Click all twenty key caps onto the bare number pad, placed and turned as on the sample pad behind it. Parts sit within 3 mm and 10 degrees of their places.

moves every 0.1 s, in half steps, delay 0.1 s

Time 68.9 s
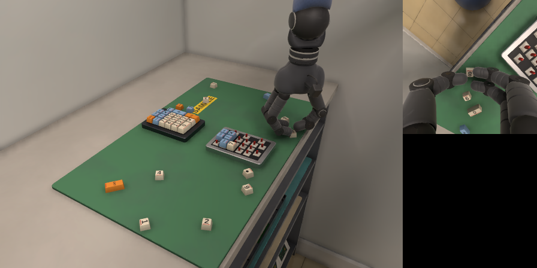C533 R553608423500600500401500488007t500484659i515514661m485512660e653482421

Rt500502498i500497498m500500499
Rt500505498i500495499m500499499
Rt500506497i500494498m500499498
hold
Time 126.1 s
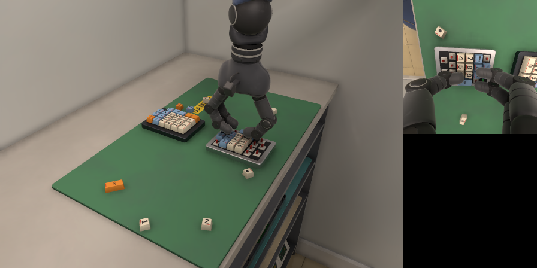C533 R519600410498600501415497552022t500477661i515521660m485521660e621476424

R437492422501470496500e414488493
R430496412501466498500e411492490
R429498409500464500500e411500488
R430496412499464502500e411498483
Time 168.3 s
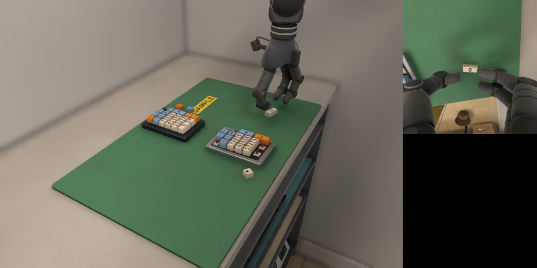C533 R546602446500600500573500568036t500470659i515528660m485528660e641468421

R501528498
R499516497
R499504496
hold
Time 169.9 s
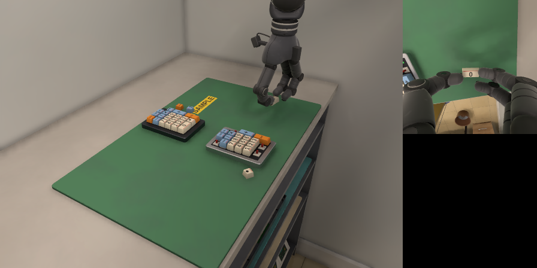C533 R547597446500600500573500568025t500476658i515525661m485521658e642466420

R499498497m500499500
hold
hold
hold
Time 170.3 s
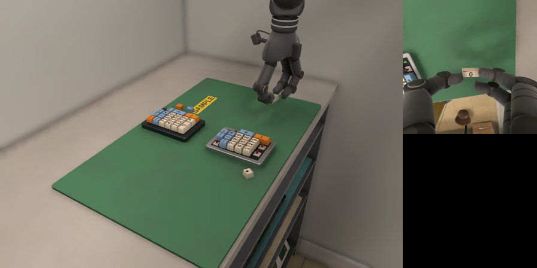C533 R546598446500600500573500568024t500476658i515525661m485520658e642466420

R493496483500524500500
R487498468500550500500
R484498459500568500500e506536508
R482496454500578500500
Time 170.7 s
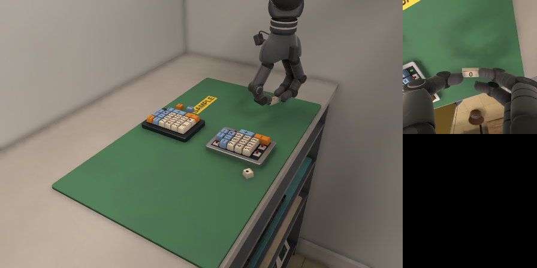C533 R545598442500600500588500548024t500476658i515525661m485520658e642467420

R482498452501580498500
R480498453501582498500
R480498453500582500500e492520506
R482496454500582500500e494516504
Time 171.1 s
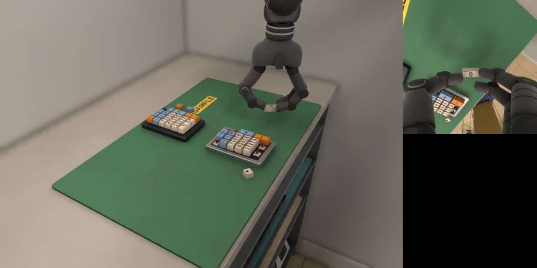C533 R541598432500600500599500487024t500476658i515525661m485520658e642473422

R482496452500582500500e490518505
R480498451500582500500e485520506
R480498453500580500500e485520506
R480498453498580499500e484518505
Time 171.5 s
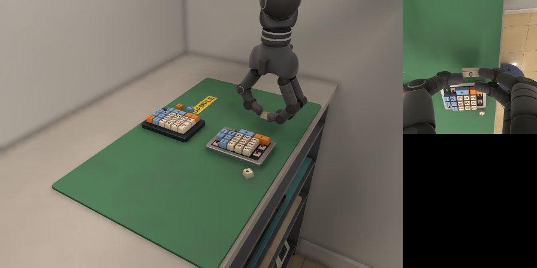C533 R536597420500600501567501426024t500476658i515525661m485520658e638477423

R482498452498580499500e488514504
R480496451500582500500
R482496454500582500500
R482496454500582500500
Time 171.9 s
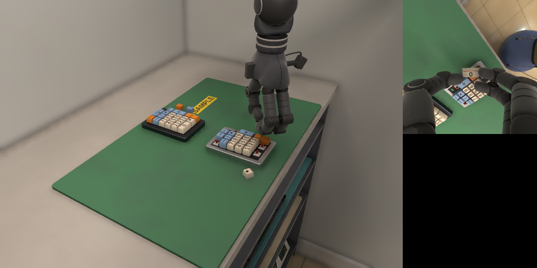C533 R533597411500600500518500402024t500476658i515525661m485520658e635479424

R482498452498580499500i500493497e480512504
R481502456500576500500e470488501
R483508461500568500500e463468496
R487506468500552500500e476468496
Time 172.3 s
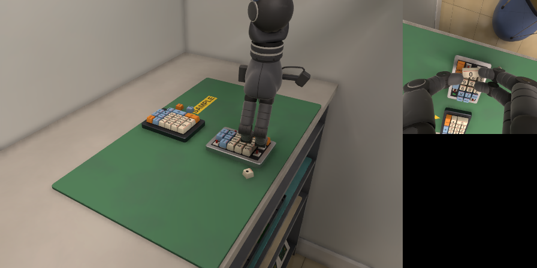C533 R528599401500600501454501411024t500476658i515525661m485520658e627478424

R492504479498532499500e486482498
R497500489497516501500e497490497
Re502500501
R499498497500500500500
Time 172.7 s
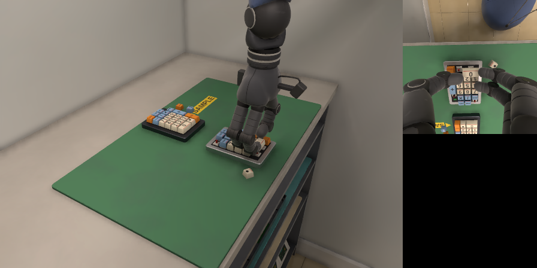C533 R528600399500600500440500420024t500476658i515525661m485520658e624474423

hold
hold
R499500497
R499504497500498500500
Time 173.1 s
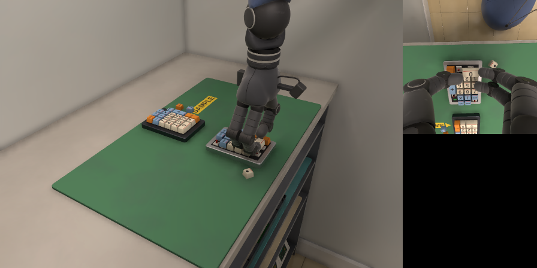C533 R527600399500600500441500420024t500476658i515525661m485520658e624474423

R499508497
R499508497
R499506496
R499504496t500504499m500499500
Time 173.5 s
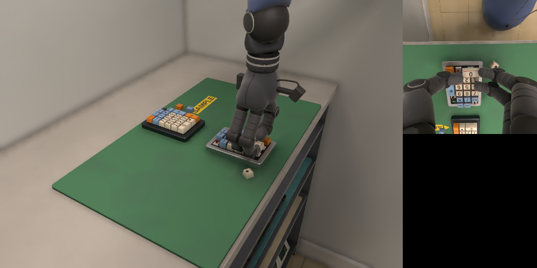C533 R527602399500600500441500419024t500476658i515525661m485520658e624475424

R499502497t500502500i500497499
Rt500499500i500501500m500501500
Rt500498499i500502500m500502500
Rt500497499i500504500m500504500
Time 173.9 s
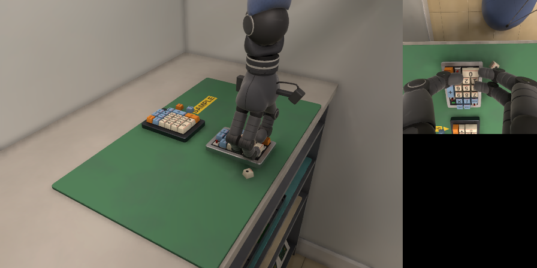C533 R527603398500600500441500419025t500476659i515525660m485520658e623476424

Rt500495500i500503500m500507501
hold
Rm500505501
hold
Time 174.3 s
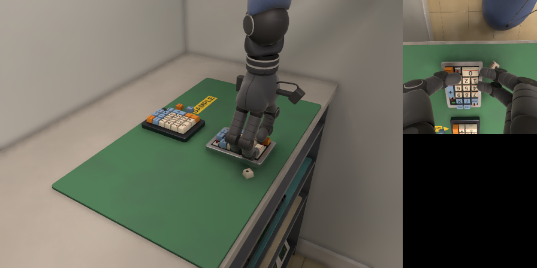C533 R527602399500600500441500419034t500471658i515528661m485526659e623476424

hold
Rm500501501
R499494497
R499486497
R499484497
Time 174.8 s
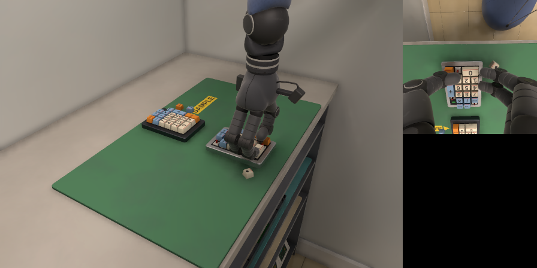C533 R527602399500600500441500419036t500470659i515528661m485528660e623476424

hold
hold
R498498493
R492500472494500504500
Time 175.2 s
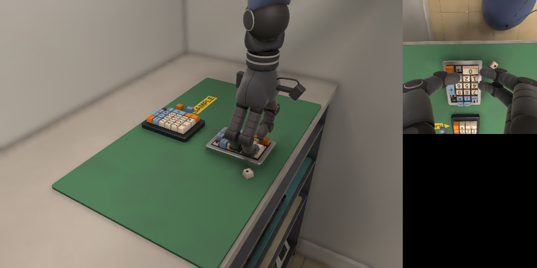C533 R527601399500600500441500419036t500470659i515528661m485528660e624475424

R486502453489500509500
R490506465
R496512488
R497514497
